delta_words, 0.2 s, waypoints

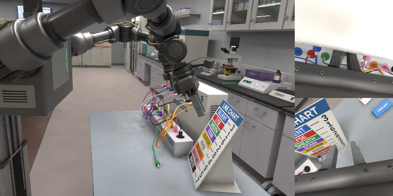R 183 225 724, 46 88 -13, -27 0 -96, 32. L 171 297 1317, 29 95 7, 25 0 -97, 15. Base. Camera 519, 1 25 97, 100 -5 0

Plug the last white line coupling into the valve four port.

R left 2 up 1 near 1 tipaway 0 L right 17 up 1 away 5 tipaway 1 tipright 3 close 15 B500500500
